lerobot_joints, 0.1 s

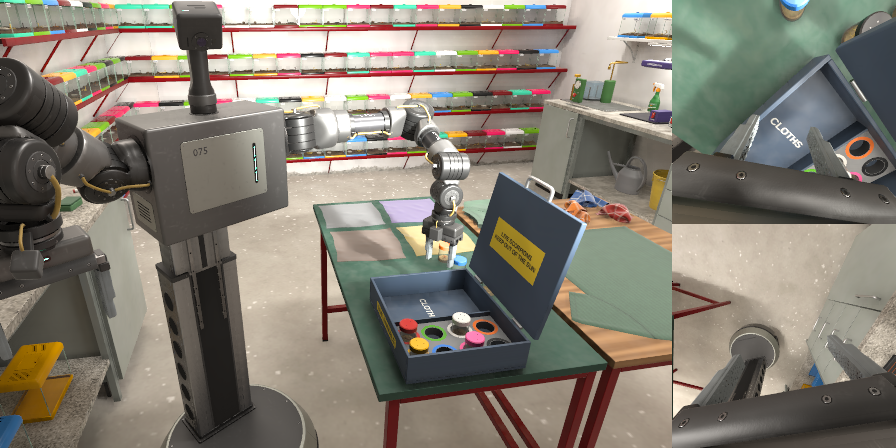R joints -28 138 28 101 -71 38 131, 474 -449 439, 0 0 -100, 0 -100 0, 110. L joints 97 73 -117 106 -70 -3 -147, 406 518 142, 1 0 -100, 100 3 1, 64. Torso joints 801. Base. Camera 1059 -509 799, -67 62 -42, 68 73 0
{"right_j1.pos": -28.1, "right_j2.pos": 137.6, "right_j3.pos": 28.4, "right_j4.pos": 101.0, "right_j5.pos": -71.3, "right_j6.pos": 38.0, "right_j7.pos": 131.0, "right_grip.pos": 100, "left_j1.pos": 96.9, "left_j2.pos": 73.1, "left_j3.pos": -116.8, "left_j4.pos": 105.7, "left_j5.pos": -69.6, "left_j6.pos": -3.4, "left_j7.pos": -146.6, "left_grip.pos": 58, "t1.pos": 800.5, "forward.pos": 0.0, "left.pos": 0.0, "turn_left.pos": 0.0}

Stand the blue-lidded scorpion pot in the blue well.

{"right_j1.pos": -28.1, "right_j2.pos": 137.6, "right_j3.pos": 28.4, "right_j4.pos": 101.0, "right_j5.pos": -71.3, "right_j6.pos": 37.9, "right_j7.pos": 131.0, "right_grip.pos": 100, "left_j1.pos": 97.5, "left_j2.pos": 81.4, "left_j3.pos": -116.4, "left_j4.pos": 107.3, "left_j5.pos": -71.4, "left_j6.pos": -4.4, "left_j7.pos": -147.7, "left_grip.pos": 62, "t1.pos": 800.5, "forward.pos": 0.0, "left.pos": 0.0, "turn_left.pos": 0.0}
